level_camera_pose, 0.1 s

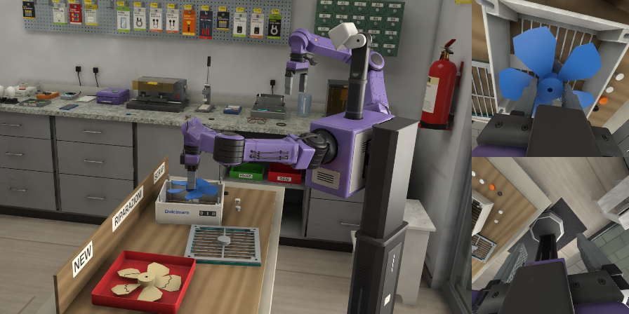R 268 336 2001, 0 100 0, 66 0 75, 94. L -134 657 1691, 0 100 0, 1 0 100, 47. Base. Camera 787, 1 31 95, 100 -5 0
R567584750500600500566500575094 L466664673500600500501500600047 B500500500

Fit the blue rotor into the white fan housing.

L466668673500600500501500600037
